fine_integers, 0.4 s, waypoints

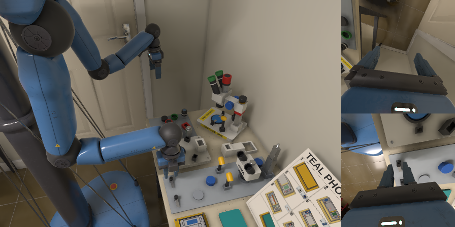R 330 -242 60, 0 5 -100, 99 -11 0, 27. L 457 335 162, 0 0 -100, 0 100 0, 94. Base. Camera 160 -731 801, 26 72 -65, 94 -35 -1
33031,-24218,5973,-23160,-20673,-552,2691,45702,33480,16221,1,-31416,0,9400,0,0,0

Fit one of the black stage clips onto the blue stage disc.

33054,-24389,3039,-23238,-20654,-559,2691,45726,33492,16201,1,-31415,0,9400,4,12,1
